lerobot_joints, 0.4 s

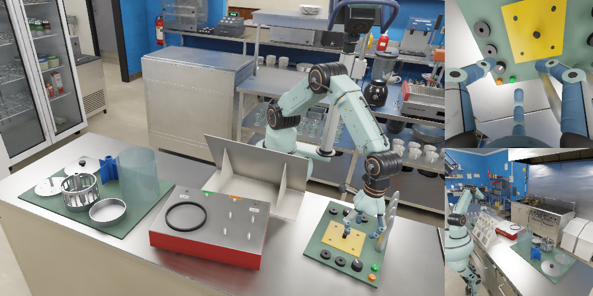R joints -42 37 83 -3 57 -86, 422 385 123, -1 0 -100, -64 77 0, 65, tips 0 -47 147, 32 19 147, -32 19 147. Torso joints 318. Base. Camera 1302 254 852, -80 -33 -50, -40 91 3
{"j1.pos": -42.4, "j2.pos": 36.9, "j3.pos": 83.2, "j4.pos": -3.3, "j5.pos": 57.2, "j6.pos": -86.0, "grip.pos": 46, "thumb_x.pos": 0.0, "thumb_y.pos": -47.4, "thumb_z.pos": 146.8, "index_x.pos": 32.2, "index_y.pos": 18.5, "index_z.pos": 146.9, "middle_x.pos": -32.2, "middle_y.pos": 18.5, "middle_z.pos": 146.9, "t1.pos": 317.6, "forward.pos": 0.0, "left.pos": 0.0, "turn_left.pos": 0.0}

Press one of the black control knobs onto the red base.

{"j1.pos": -39.8, "j2.pos": 48.1, "j3.pos": 69.5, "j4.pos": -3.3, "j5.pos": 59.0, "j6.pos": -104.2, "grip.pos": 25, "thumb_x.pos": 0.0, "thumb_y.pos": -31.0, "thumb_z.pos": 143.8, "index_x.pos": 15.8, "index_y.pos": 9.1, "index_z.pos": 141.9, "middle_x.pos": -15.8, "middle_y.pos": 9.2, "middle_z.pos": 141.9, "t1.pos": 317.6, "forward.pos": -0.2, "left.pos": 0.0, "turn_left.pos": 0.0}
